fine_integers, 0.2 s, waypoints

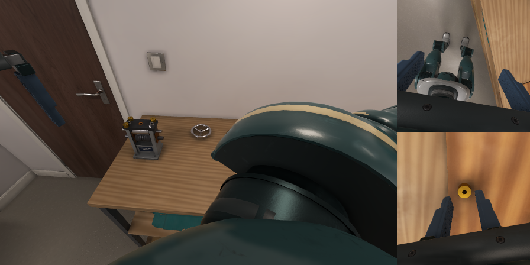R -77 -617 52, 0 0 -100, 81 -58 1, 34. L 351 -32 445, 0 0 -100, 0 -100 0, 110. Base. Head -54 41. Camera 78 -68 572, 44 -61 -66, -81 -58 0
-7681,-61719,5239,27919,14289,16,3355,35090,-3180,44471,31406,8,7,11000,0,0,0,-9470,7217

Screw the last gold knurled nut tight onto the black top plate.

-7589,-61777,4653,27859,14406,19,3355,35086,-3187,44444,31407,8,7,11000,4,2,2,-9463,7212
